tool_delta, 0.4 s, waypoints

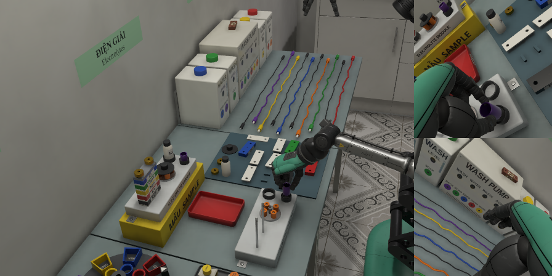R 389 590 1680, 0 100 0, -94 0 35, 96, tips 15 -12 123, 21 106 124, 4 106 125, -13 107 122, -28 104 102. L 157 841 982, 0 100 1, 93 0 -38, 8, tips 16 -30 124, 16 -62 126, 6 -45 62, -10 -42 56, -22 -42 51. Base. Camera 929, -5 56 83, 100 8 0

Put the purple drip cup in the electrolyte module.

R500500500 L500500505500499499492t501489497i501511497m500500500r500500500l500500500 B500500500
